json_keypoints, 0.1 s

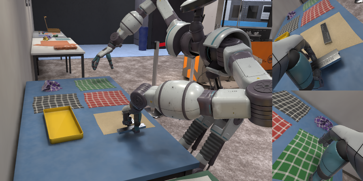R 464 -690 990, 0 0 -100, 100 0 0, 119, tips 21 -14 152, 30 130 154, 6 130 155. L 544 151 883, 0 0 -100, -19 98 0, 13, tips 24 -36 133, 26 -83 135, 9 -55 78. Base. Camera 916 1081 1433, -37 -87 -33, -93 37 4
{"right": {"points": [464.4, -690.5, 1109.6, 394.8, -690.2, 989.7, 533.8, -690.4, 989.6], "thumb": [21.3, -13.6, 151.9], "index": [29.9, 129.6, 153.6], "middle": [5.7, 130.3, 154.5]}, "left": {"points": [544.4, 151.5, 1002.8, 540.9, 167.4, 882.8, 547.1, 135.3, 882.8], "thumb": [24.1, -36.1, 133.1], "index": [25.7, -82.9, 134.6], "middle": [8.7, -55.4, 78.4]}, "base": [0.0, 0.0, 0.000]}

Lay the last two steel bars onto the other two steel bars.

{"right": {"points": [464.1, -690.6, 1109.5, 394.6, -690.4, 989.5, 533.6, -690.5, 989.5], "thumb": [21.2, -13.5, 151.9], "index": [30.0, 129.5, 153.6]}, "left": {"points": [541.9, 143.7, 1004.9, 539.0, 153.2, 884.9, 544.1, 133.8, 884.9], "thumb": [25.3, -49.3, 127.5], "index": [27.8, -69.6, 129.8], "middle": [8.8, -55.9, 79.1]}}
